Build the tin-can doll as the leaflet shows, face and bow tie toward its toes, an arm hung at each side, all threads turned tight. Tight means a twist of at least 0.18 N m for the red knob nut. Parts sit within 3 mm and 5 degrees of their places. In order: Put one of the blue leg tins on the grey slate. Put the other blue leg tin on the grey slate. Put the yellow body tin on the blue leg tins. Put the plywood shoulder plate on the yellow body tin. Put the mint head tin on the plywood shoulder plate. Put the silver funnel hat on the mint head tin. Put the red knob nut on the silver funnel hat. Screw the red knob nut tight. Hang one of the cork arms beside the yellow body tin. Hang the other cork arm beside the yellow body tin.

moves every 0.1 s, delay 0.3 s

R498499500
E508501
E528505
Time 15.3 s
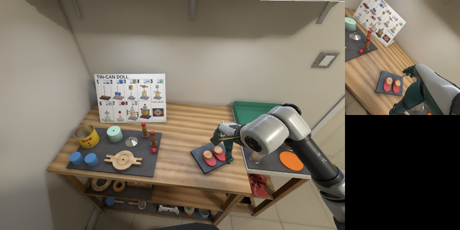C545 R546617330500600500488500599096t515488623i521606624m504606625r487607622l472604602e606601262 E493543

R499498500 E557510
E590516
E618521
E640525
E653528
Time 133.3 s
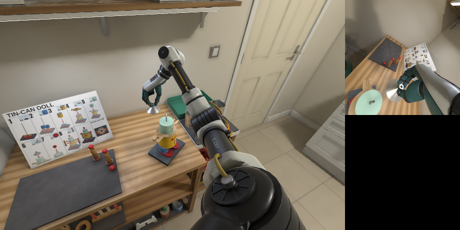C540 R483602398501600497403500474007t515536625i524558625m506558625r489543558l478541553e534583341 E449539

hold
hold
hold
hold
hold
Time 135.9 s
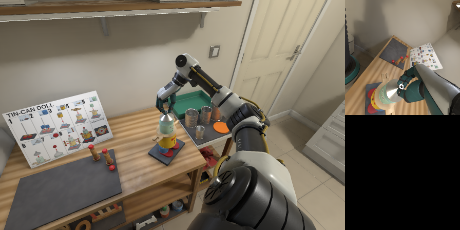C540 R495610390501600495404499473007t515536625i524558625m506558625r489543558l478541553e559578336 E449539

Rt500507498
hold
hold
R499498499
R499499500t500505498i500497499m501498499
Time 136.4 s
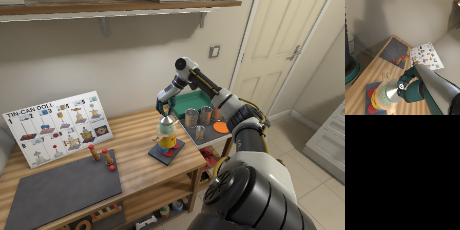C540 R495612390501600495404499473007t515536625i524558625m506558625r489543558l478541553e559579336 E449539

R499502500r500499501
R500504499l500500501
R500505498
R500504498
R500503499
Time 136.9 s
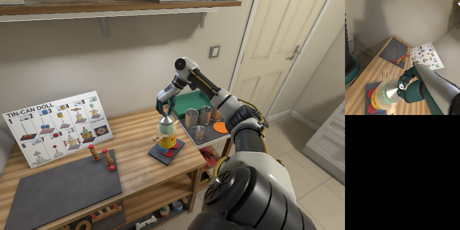C540 R495613390501600495404499473007t514536624i524558625m506559625r490542558l478541553e558580336 E449539

R499502499
hold
hold
hold
Rt501506499r500500501
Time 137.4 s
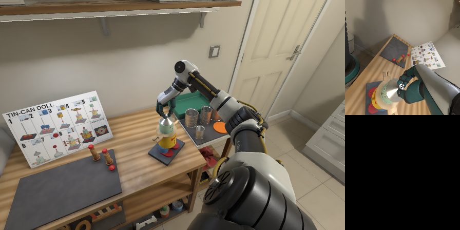C540 R495615390501600495404499473007t514536624i524557625m507559625r490542559l478541553e558581335 E449539

hold
hold
R500499499
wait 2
Rt501503500i499499500m500499500
Rt500499500i500499500m500499500
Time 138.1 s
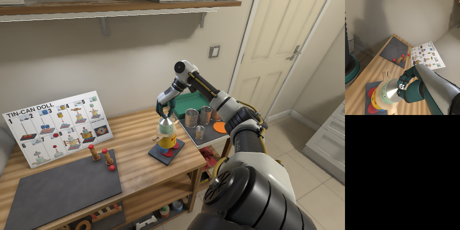C540 R495615390501600495404499473007t515536625i524557625m507559625r490542560l478541554e558581335 E449539

Rt500498500i500502500m500502500
Rt500496500i500504500m500504500
Rt500489499i501511500m500511500r500500502l500500501
Rt500491499i500510499r500498503l501498503
Ri499506499m500505500r500499505
Ri499502500r500498503l501499504
Rt501500500r500500502
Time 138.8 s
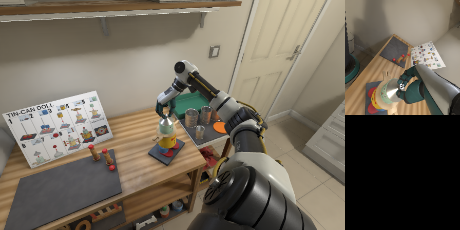C540 R495616390501600495404499473021t515529625i525565626m507566625r490542560l478541554e558581335 E449539

Rr500500502l500500502
R500493499
R499482499l500500501
R499475499
R500474499
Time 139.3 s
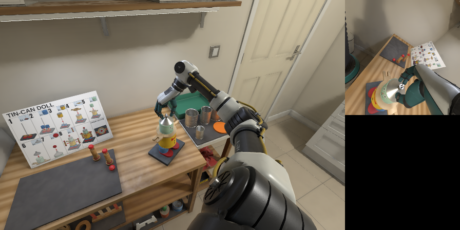C540 R495615390501600495404499473028t515525624i524569625m507568625r490540565l478539559e557581335 E449539

R500480498
hold
R500496498
R500498499
hold
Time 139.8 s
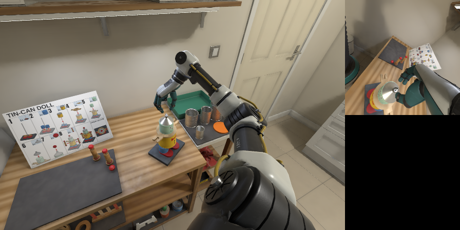C540 R495606390501600495404499473028t515525624i524569625m507568625r490540566l478539559e557578337 E449539

R499498500500501499500t500494500i500506500m500506500
R493497506500508498500
R486497512499516497500
R473502516496528494500
R462508516493537491500
R453521506489543488500
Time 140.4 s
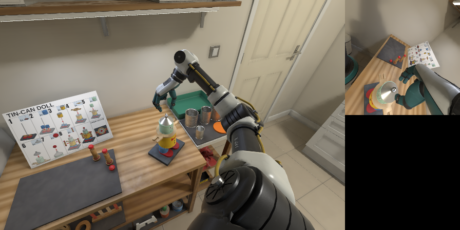C540 R492605393502600494401501483039t515520624i524574625m507574625r490540566l478539559e552581338 E449539

R449532494487545485500
R451543483485545484500
R455546477485545484500
R460545476488546483500
R462541476491547483500
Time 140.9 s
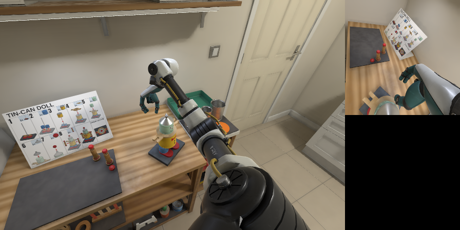C540 R471617394510594469416525549040t515519624i524575625m507574625r490540566l478539559e524597335 E449539

R464536476496547483500
R464534473500547482500
R463533468505546481500
R463534461510545481500
R464533456516542483500
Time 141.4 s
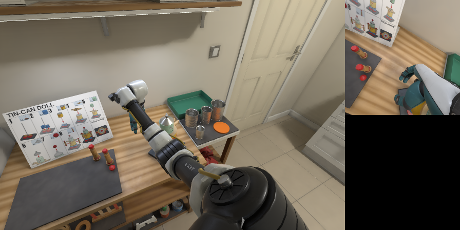C540 R452638382501587450486549586040t515519624i524575625m507574625r490540566l478539559e497608320 E449539

R466532455520538485500
R468529459523532488500
R470523465525525492500
R476515474521516496500
R483508483515509498500
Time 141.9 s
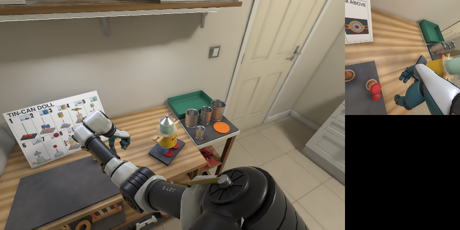C540 R434655364498597477557520580040t515519624i524575625m507574625r490540566l478539559e475612296 E449539

R491503492508504500500
hold
R500499498
hold
hold
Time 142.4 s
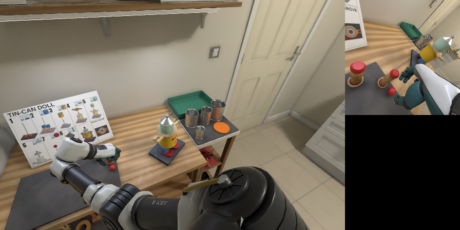C540 R426660357500600500570500571040t515519624i524575625m507574625r490540566l478539559e470611287 E449539

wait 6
R501498500
hold
hold
hold
R500508499
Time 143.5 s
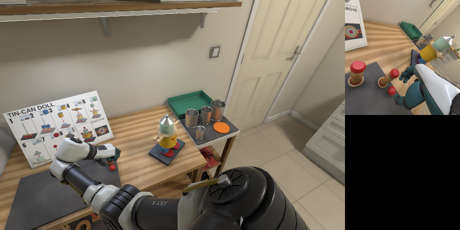C540 R426660357500600500570500572040t515519624i524575625m507574625r490540566l478539559e470611287 E449539

R500519499501500499500
R501527499
R500527499
R500523499
R500515499
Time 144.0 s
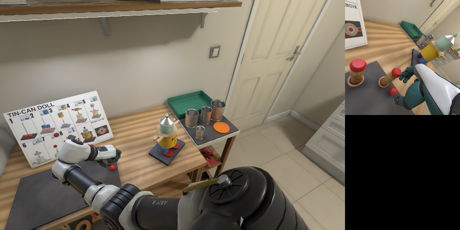C540 R426665358501600500570499572040t515519624i524575625m507574625r490540566l478539559e470611288 E449539

R501507499
hold
hold
hold
hold
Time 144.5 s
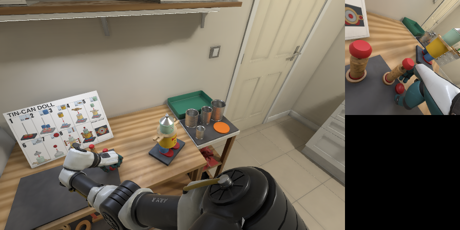C540 R427674358501600500570499572040t515519624i524575625m507574625r490540566l478539559e470610289 E449539

hold
R499498499
hold
R499498499
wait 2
Rt500505500i500495500m500496500
hold
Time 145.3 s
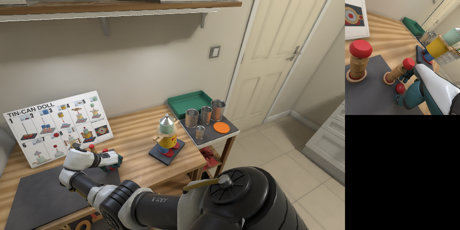C540 R426674358501600500570499572040t515519624i524575625m507574625r490540566l478539559e469609289 E449539

Ri500495500m500496500
Rt500504500i500495500m500496500
Ri500495500m500496500
Rt500503500i500495500m500496500
Rt500503500i500495500m500496500
Rt500504500i500494500m500496500
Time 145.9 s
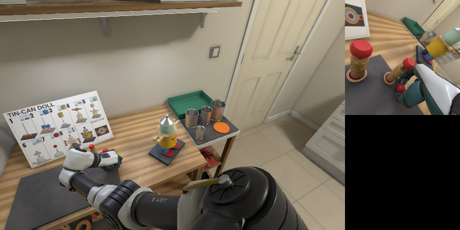C540 R426674358501600500570499572027t515525624i524567625m507568625r490540566l478539559e469609289 E449539

Rt500499500i500500499m500496500
Rt500501500i499498499m499500500
Rt500506499i499496499m500499500r500500499
Rt501509498m500499499r500500497l501500497
Rt500506499
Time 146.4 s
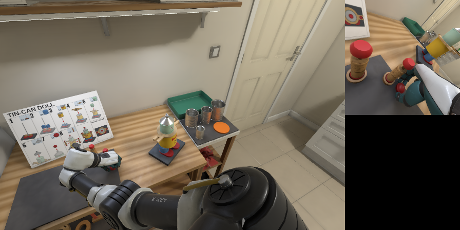C540 R426674358501600500570499572024t515525625i524564625m506564625r490540566l478539559e469609289 E449539

Rt501505499r500500497
Rr500501497l500501498
Rt501505499
Rr500501498l500501498
R500497499
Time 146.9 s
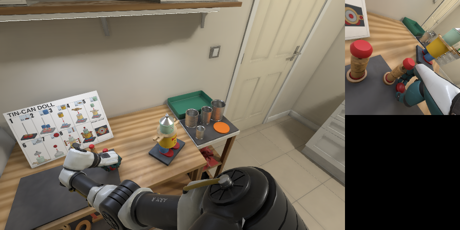C540 R426674358501600500570499572022t515527624i524564626m506564625r490541562l479540556e469609289 E449539

R500489499
R501479499500500501500
R506470498497498501500
R513467498493496502500
R520466499489491505500
R524468498487487507500t501507499i499495499m500498500r500501499l500500499
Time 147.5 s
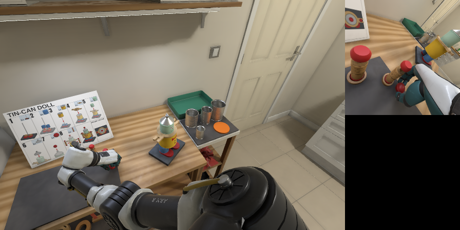C540 R427669358500600500570500572022t515527624i524564626m506564625r490541560l479540554e471612288 E449539

R523465496489481510500t502508498i499494498m500497499r500501498
R519461493493478512500
R514456488498473513500r500501498l500501499
R511452484502468514500
R507454481504467513500
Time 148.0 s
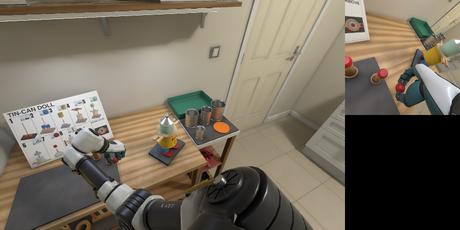C540 R436653356490598481551521583022t515527624i524563626m507564625r490542559l478540554e482621286 E449539

R503460482506468510500
R499469486506473507500
R496479491504480504500
R497488495502489501500t501506499i499496499m499499500
R498494498501496500500r500499501l501499501
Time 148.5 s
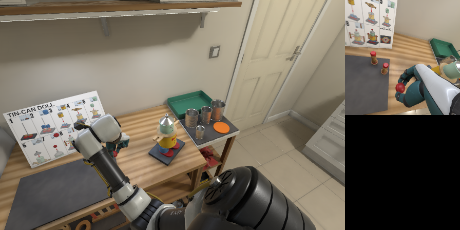C540 R439632349481596478496522598022t515527624i524563626m507564625r490543558l478541553e488626282 E449539

hold
hold
R500499499
B500500496
B500500486
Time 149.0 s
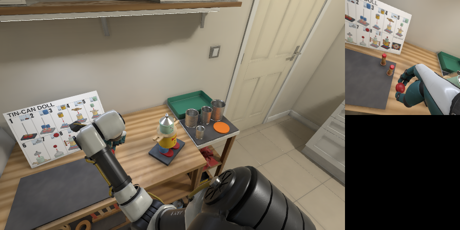C540 R438628347483596478483519597022t515527624i524564626m506564625r490542559l479540554e488626283 E449539

B500500472
B500500458
B500500446
B500500437
B500500431
B500500427
